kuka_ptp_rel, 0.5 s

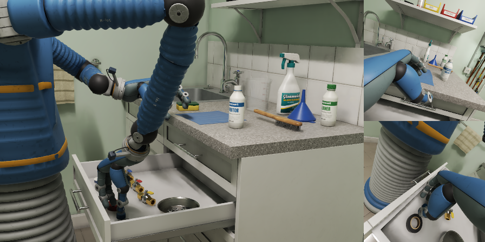R joints 100 35 20 123 18 -3 -153, 310 -198 67, 2 0 -100, -32 95 0, 41, tips 26 41 198, 43 108 200, 11 109 200, -18 65 106. L joints 56 36 87 131 -22 79 -41, 594 -31 351, 52 -66 -55, -86 -40 -32, 89, tips 26 -17 198, 42 -132 200, 11 -132 199, -18 -65 106. Torso joints 292. Camera 25 -1424 631, 39 90 -21, 92 -39 2

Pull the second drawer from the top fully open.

R: PTP_REL {A1 -1.45, A2 1.70, A3 0.19, A4 2.97, A5 -1.03, A6 3.31, A7 -1.23}
R: GRIP(41.8)
R: SET_index({index_x -0.9, index_y 0.1, index_z -0.1})
L: PTP_REL {A1 3.26, A2 -5.62, A3 9.12, A4 -10.85, A5 13.27, A6 -8.43, A7 7.35}
L: GRIP(88.4)
SET_torso({t1 1.1})
